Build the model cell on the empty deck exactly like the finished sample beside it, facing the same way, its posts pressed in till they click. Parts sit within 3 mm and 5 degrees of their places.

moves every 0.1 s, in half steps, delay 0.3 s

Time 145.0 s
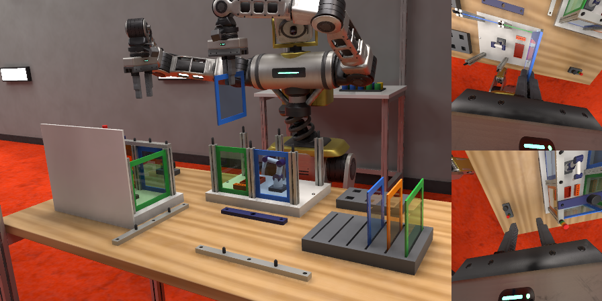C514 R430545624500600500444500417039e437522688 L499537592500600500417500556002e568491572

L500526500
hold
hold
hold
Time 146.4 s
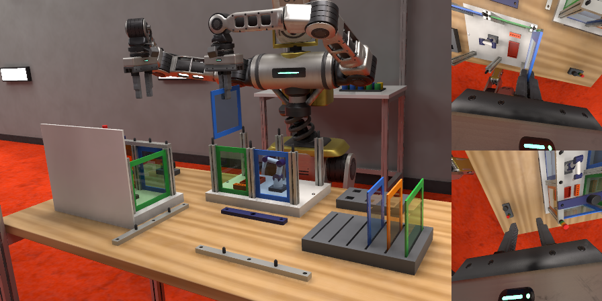C514 R430545624500600500444500417039e437522688 L497548594500600500416500555002e566495571

L500510500
L500510500
L500510500
L500510500
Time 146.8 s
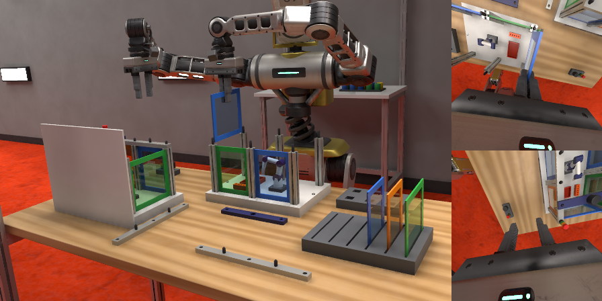C514 R430545624500600500444500417039e437522688 L497550594500600500416500555002e565496570

L500508500
hold
hold
L500518500
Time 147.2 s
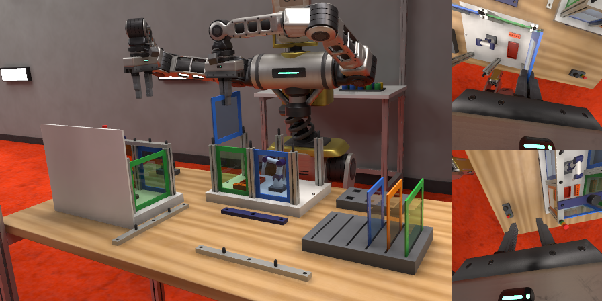C514 R430545624500600500444500417039e437522688 L497553594500600500416500555002e565497570

L500540500
L500558500
L500566500
L500568500
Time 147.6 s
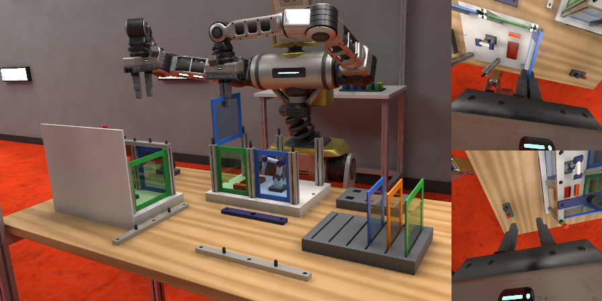C514 R430545624500600500444500417039e437522688 L497556594500600500416500555002e565499569

L500568500
L500568500
L500566500
L500552500
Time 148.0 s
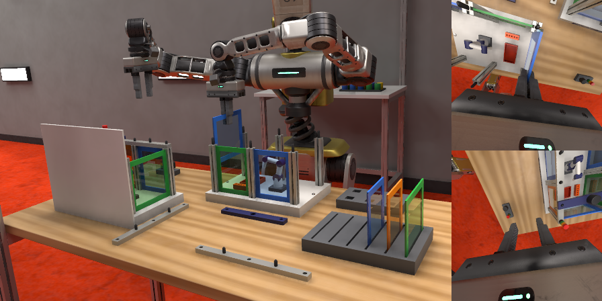C514 R430545624500600500444500417039e437522688 L497570594500600500416500555002e563505567

L500536500
L500526500
L500522500
L500514500
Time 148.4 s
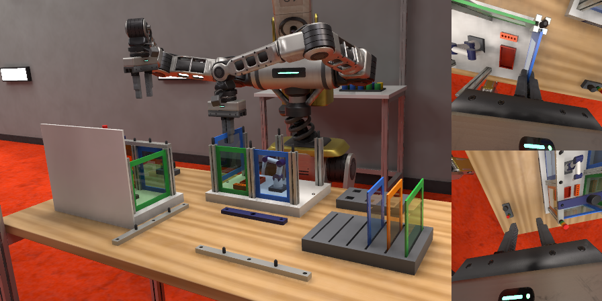C514 R430545624500600500444500417039e437522688 L497583594500600500417500555002e561510566

hold
hold
L500500500
hold
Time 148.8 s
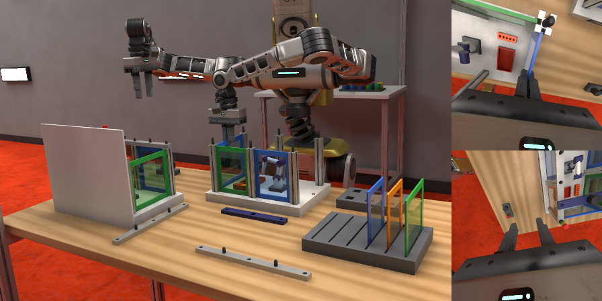C514 R430545624500600500444500417039e437522688 L497587594500600500416500555002e560512566

hold
hold
L500500500500500500514
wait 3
L500492500
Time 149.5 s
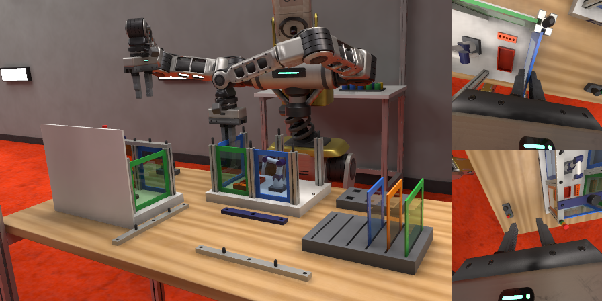C514 R430545624500600500444500417039e437522688 L497587594500600500416500555016e560512566

L500472500
L501452498
L503440497
L511438487
L528450461
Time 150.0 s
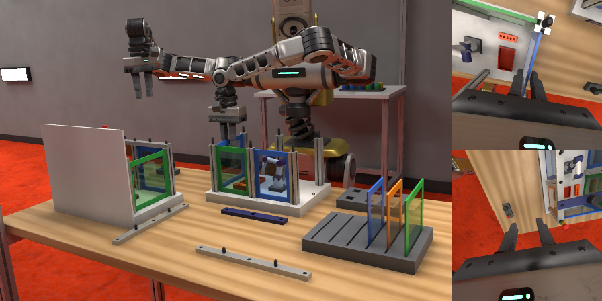C514 R430545624500600500444500417039e437522688 L497583594500600500417500555016e562509566

L547464434500500500504
L561478413
L568486403
L571490399
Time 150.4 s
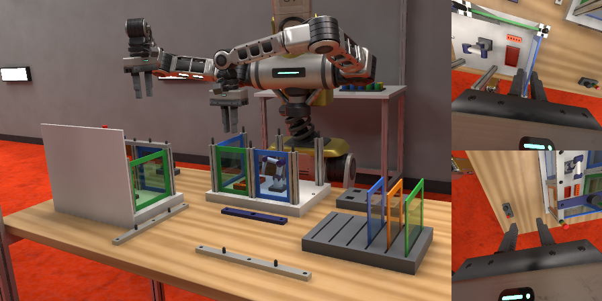C514 R430545624500600500444500417039e437522688 L502571588500600500416500555018e571504562

L571492399
L571494399
L571496399
L571498399
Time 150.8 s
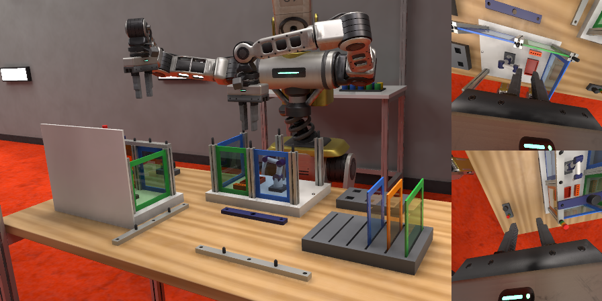C514 R430545624500600500444500417039e437522688 L517568567499600500416499555020e590505553

L571500401e563510494
L571500399
L569500399
L569502399
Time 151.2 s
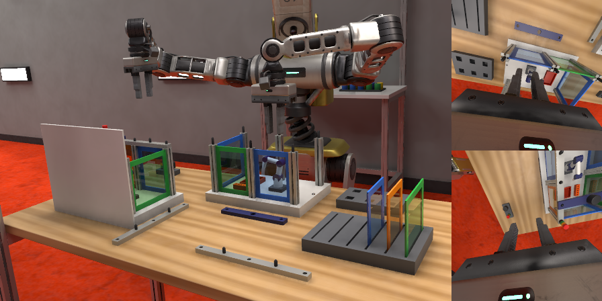C514 R430545624500600500444500417039e437522688 L533567544500600500416499555020e607508550

L571504399
L571504399
L571504401498502499500
L571504399
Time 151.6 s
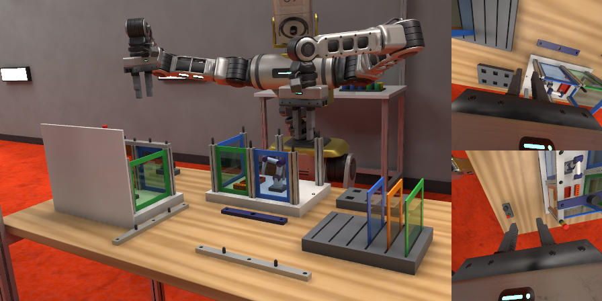C514 R430545624500600500444500417039e437522688 L549567522499600501416499555020e617512550

L568504403
L562508409
L553514423
L540526444
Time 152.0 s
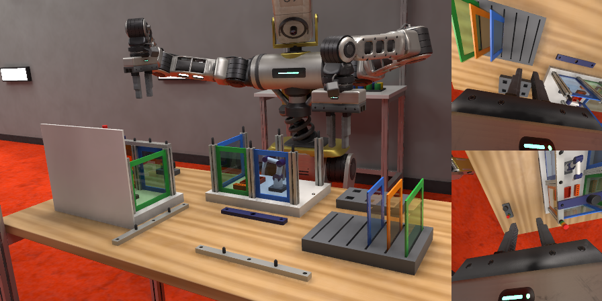C514 R430545624500600500444500417039e437522688 L566568500500600500417499556020e618516549

L523534463
L508540482
L499536496
L500520500500500500500
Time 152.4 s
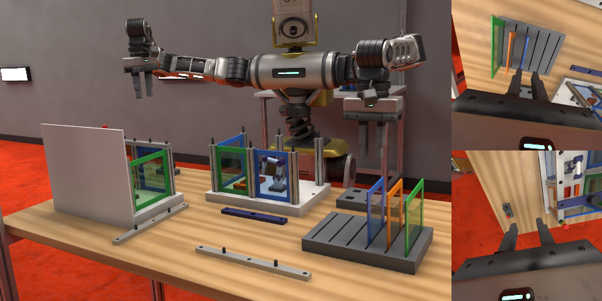C514 R430545624500600500444500417039e437522688 L577572485500600500417500556020e613521547

hold
hold
hold
L498500499
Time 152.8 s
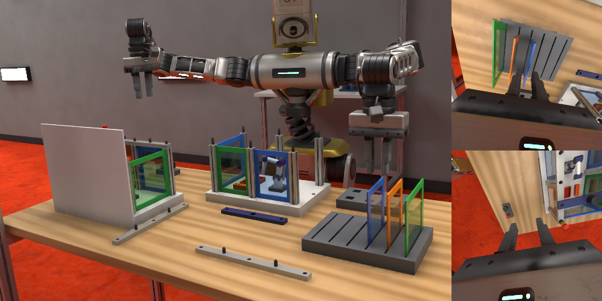C514 R430545624500600500444500417039e437522688 L577578484500600500417500556020e613523547

L498506499
L500522500
L500538500e502506501
L500548500e499512497
L497548501
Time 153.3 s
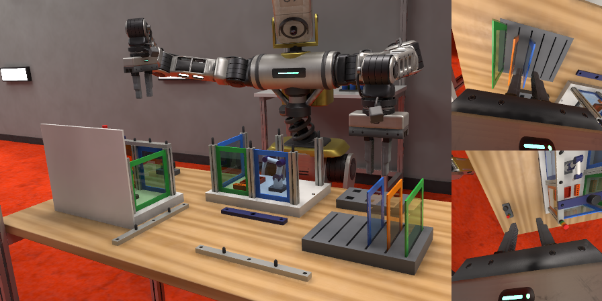C514 R430545624500600500444500417039e437522688 L577579484500600500417500556020e612524546

L500544500
L500532500
L500516500
hold
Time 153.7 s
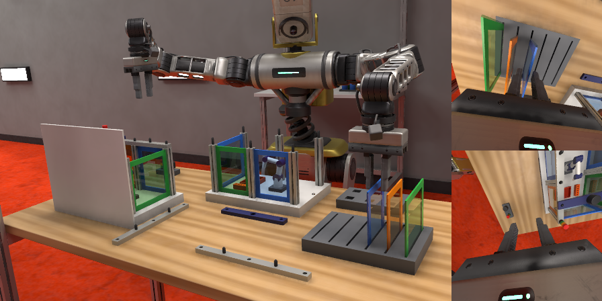C514 R430545624500600500444500417039e437522688 L577590484500600500417500556020e612528546

hold
L500500500500500500480
hold
hold
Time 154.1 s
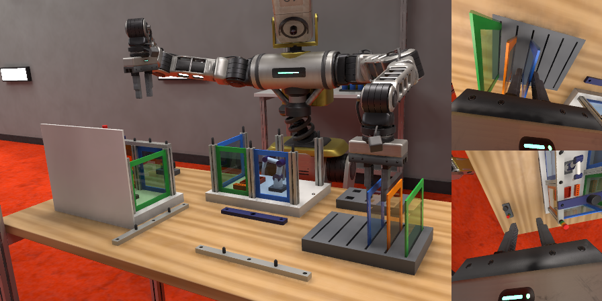C514 R430545624500600500444500417039e437522688 L577593484500600500417500556020e612529546

hold
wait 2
L500478500
L499454502
L497434509500504500500
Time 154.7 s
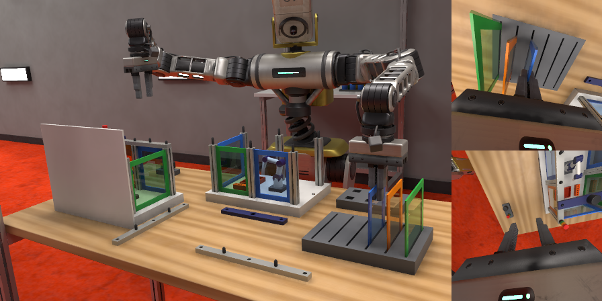C514 R430545624500600500444500417039e437522688 L577593484500600500417500556002e612529546

L494428523500510500500
L487430553500522500500
L481436578500534500500
L475438595500542500500
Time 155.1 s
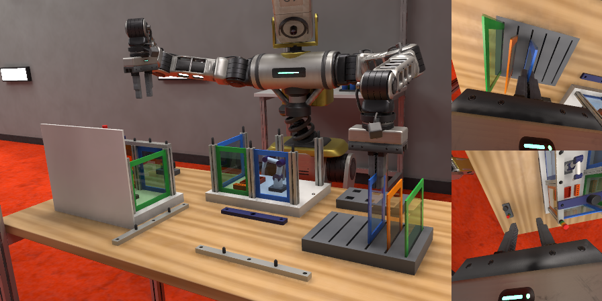C514 R430545624500600500444500417039e437522688 L576582485500600500418500558002e615522547

L472440604502546501500
L473440607503548499500
L473440607503548499500
L472440609503548499500
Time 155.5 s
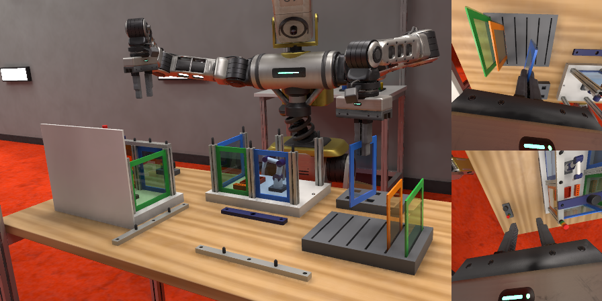C514 R430545624500600500444500417039e437522688 L572568503500600499437501577002e627515551

L472442609502548501500e508466515
L470444608502548501500e500466513
L470448610503550499500
L469454614503552499500
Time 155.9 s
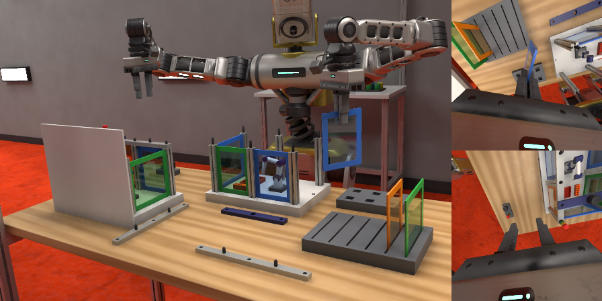C514 R430545624500600500444500417039e437522688 L565554527500600499469501595002e631509555

L470460616502552501500
L467466618502552501500
L468470616502552501500e460464508
L470474608503548499500e457464509
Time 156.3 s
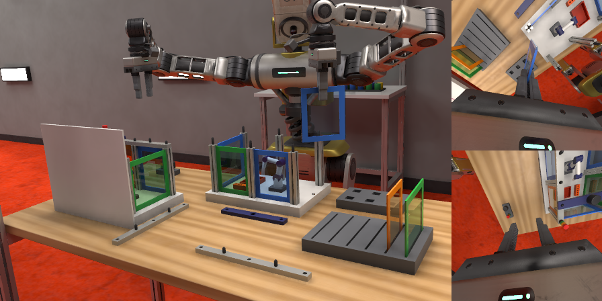C514 R430545624500600500444500417039e437522688 L559543551500600499506501600002e628503556

L474482599503542499500e455470508
L479500575502534501500e463482504
L485518552502524501500
L491534528502512501500
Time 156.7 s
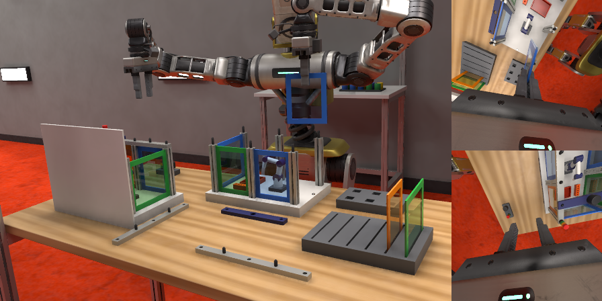C514 R430545624500600500444500417039e437522688 L552537575500600499542500591002e619495558

L495540509502504501500
L499526502
hold
hold
